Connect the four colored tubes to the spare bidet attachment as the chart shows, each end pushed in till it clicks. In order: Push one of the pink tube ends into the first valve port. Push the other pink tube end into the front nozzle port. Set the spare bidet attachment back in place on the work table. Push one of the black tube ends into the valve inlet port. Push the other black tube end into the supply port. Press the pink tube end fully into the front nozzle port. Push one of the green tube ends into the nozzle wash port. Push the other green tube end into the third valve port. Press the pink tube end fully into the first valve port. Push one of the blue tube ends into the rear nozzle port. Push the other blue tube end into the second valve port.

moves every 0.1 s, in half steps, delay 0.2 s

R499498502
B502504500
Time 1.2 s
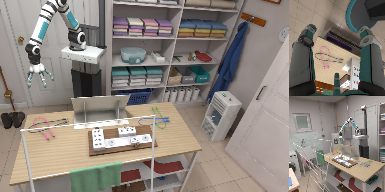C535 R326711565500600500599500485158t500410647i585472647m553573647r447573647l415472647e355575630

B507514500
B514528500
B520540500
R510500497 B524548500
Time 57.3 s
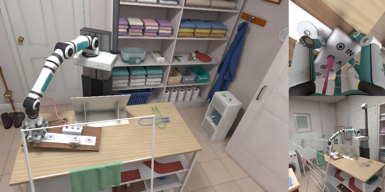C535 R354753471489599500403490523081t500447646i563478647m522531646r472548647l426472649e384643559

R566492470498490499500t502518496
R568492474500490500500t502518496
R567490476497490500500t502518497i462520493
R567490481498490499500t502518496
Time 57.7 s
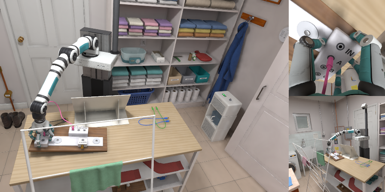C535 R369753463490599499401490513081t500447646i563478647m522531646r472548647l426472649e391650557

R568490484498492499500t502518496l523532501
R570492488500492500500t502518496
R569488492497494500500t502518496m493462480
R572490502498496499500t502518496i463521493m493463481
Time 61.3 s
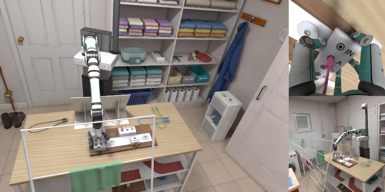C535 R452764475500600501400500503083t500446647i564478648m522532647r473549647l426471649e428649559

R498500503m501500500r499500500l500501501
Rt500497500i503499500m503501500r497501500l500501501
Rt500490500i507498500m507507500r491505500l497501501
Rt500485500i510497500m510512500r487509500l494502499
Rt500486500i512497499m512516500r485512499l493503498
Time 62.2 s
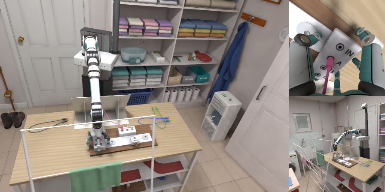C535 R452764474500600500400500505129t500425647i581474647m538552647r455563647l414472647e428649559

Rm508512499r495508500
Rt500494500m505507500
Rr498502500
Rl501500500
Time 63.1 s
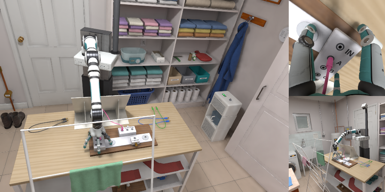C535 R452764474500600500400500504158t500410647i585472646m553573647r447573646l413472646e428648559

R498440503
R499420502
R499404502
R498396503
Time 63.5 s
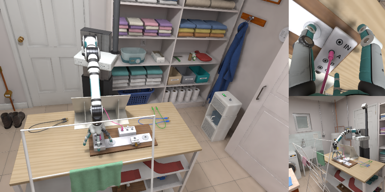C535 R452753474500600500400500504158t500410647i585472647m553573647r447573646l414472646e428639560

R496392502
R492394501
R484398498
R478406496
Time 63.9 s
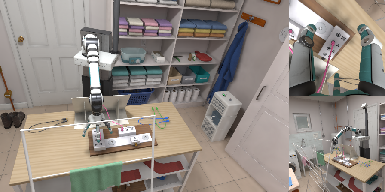C535 R451728474500600500400500504158t500410647i585472647m553573647r447573646l414472646e426624564

R469420494
R465438493
R475466496
hold
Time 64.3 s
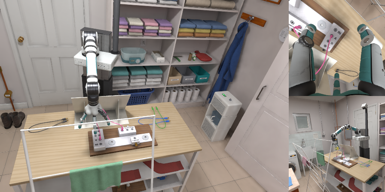C535 R445714472500600500400500504158t500410647i585472647m553573647r447573646l414472646e423616566

hold
hold
hold
hold
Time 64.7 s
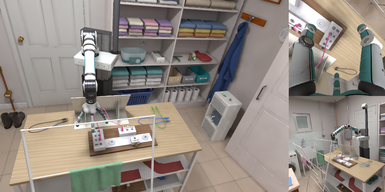C535 R444713472500600500400500504158t500410647i585472647m553573647r447573646l414472646e422616566

R495496504
hold
hold
hold
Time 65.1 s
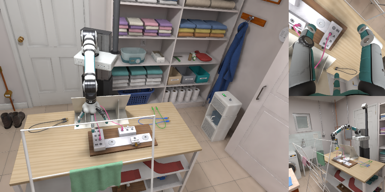C535 R444713472500600500400500504158t500410647i585472647m553573647r447573646l414472646e422616566

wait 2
R492492507t500504500i496501500m498497500r503497500l504501500
R488486509t500507500i493502500m496494500r505494500l507502500
R485482509t500509500i491503500m494492500r506492500l509503500
R484482511t500510500i491503500m494492500r506492500l510503500
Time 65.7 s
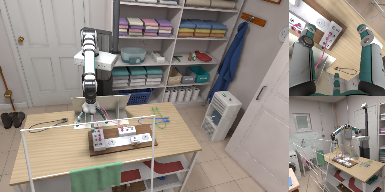C535 R443712473500600500400500504158t500413647i583473647m552571647r449571647l417473647e422614567

R477480513501496498500t500508500i490503500m494492500r506492500l510503500
R471478515501494496500t500506500i490503500m494492500r506491500l510503500
R465476519502494494500t500505500i490504500m494491500r506491500l510504500
R463474519502492494500t500506500i490504500m494491500r506491500l511504500
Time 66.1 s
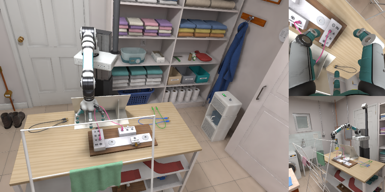C535 R440709474501600501400501503134t500425647i570477647m544561647r457560647l429477647e419609569

R460476522503490492500t500507500i489504500m494491500r507491500l511504500
R457478523503490492500t500508500i489503500m493491500r507491500l511503500
R453480525503488492500t500508500i489503500m493491500r507491500l511503500
R449482527502488491500t500508500i489503500m493491500r507491500l511503500
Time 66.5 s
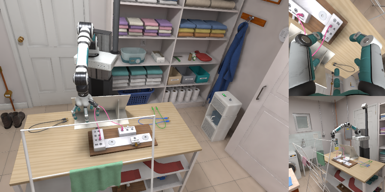C535 R432704478506600502400506496111t500432647i558482647m537550647r464549647l442481647e414603572

R446482527503488490500t500509500i489504500m493491500r507491500l511504500
R446486527505488491500t500509500i489504500m493491500r507490500l511504500
R448492528505488491500t500509500i489504500m493491500r507490500l511504500
R448498528503488492500t500509500i489504500m493491500r507490500l511504500
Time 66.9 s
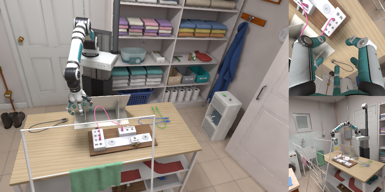C535 R420700484513599506402514487082t500445647i543486647m527538647r474537647l457486647e408599575

R446500527502488491500t500510500i489503500m493491500r507491500l511504500
R445502529503488490500t500511500i489503500m493490500r507491500l511504500
R445506529505488491500t500511500i489504500m493490500r507491500l511503500
R449510527503488492500t500511499i494502499m496494499r503495499l505501499
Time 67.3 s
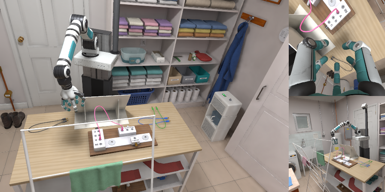C535 R411701489518598508404520479059t500455647i532490647m520528647r481527647l468490647e401596577

R451516528503488492500t500511499i495502499m496495499r503496499l505501499
R449516527503488492500t500511500l503501500
R449518527503490492500t500501499m499498499l502501499
R452522526502490491500t500503498i492502497m496493497r504493497l507503497
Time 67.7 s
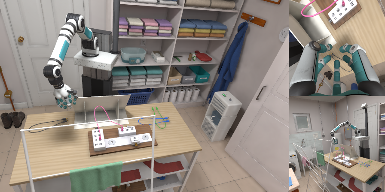C535 R400703495523596513408526471037t500470647i523493646m514520647r486520646l477492646e396597577

R452528526502490491500t500503500i499500500m500499500r500499500l501500500
R453530525503488492500t500503501r499501501
R456530524503488492500t500503501
R457532523503490492500t500501500i499500500m499499500r501499500l501501500
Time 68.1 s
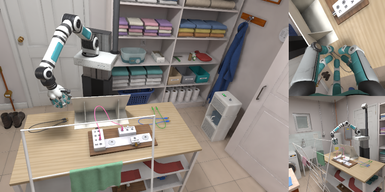C535 R390709500528595516412532465028t500474646i519494645m512516645r488516645l480494645e390599576

R460536522503490492500t500504498i494502497m496495497r504494497l506502497
R463538522503490492500t500501500i500501500m499500500r500499500l500501500
R464540520503490492500i503499501m502503501r498502501l497499501
R464540520500490493500
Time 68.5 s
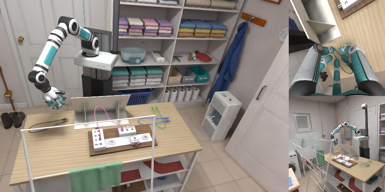C535 R382716504532592521417538459024t500477646i518494645m511515645r489515645l482494645e384604574

R465542519500490493500m502502501
R470546520502490494500
R472548516502490494500
R474546518502492494500
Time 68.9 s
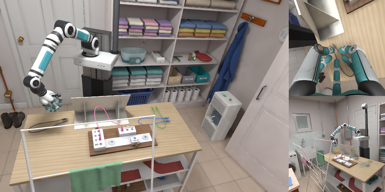C535 R374727508536590526424544453029t500477646i521493646m513518646r487518646l478493646e379611571

R477544517502492494500
R479542514502492494500
R483542512502492494500
R487540510501492496500
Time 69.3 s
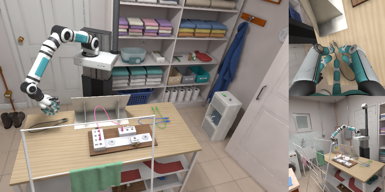C535 R369737511538587530429548449030t500477646i522493646m513518646r487518646l478493646e374620568

R490536510501494496500
R490532510501496496500
R493528510
R497524508500498500500
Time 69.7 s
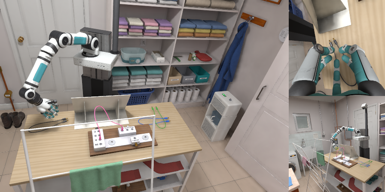C535 R367744513540586532433551447030t500477646i522493646m514518646r487518646l478493646e372627566

R499520504
R501520506
hold
R499502504
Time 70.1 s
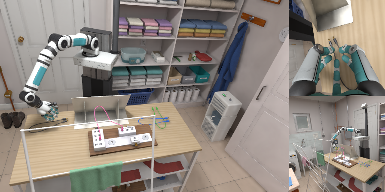C535 R366750514540585533434552446030t500477646i522493646m514518646r487518646l478493646e371631565

R499498502
hold
R500500503
R505510509501500498500
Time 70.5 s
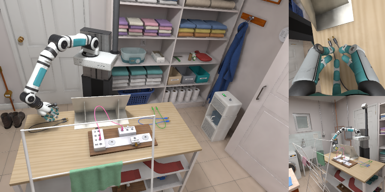C535 R366751514540586533434552446030t500477646i522493646m514518646r487518646l478493646e371631565

R512522514502500497500
R518534519505500494500
R522542524505502491500
R523546525506502489500
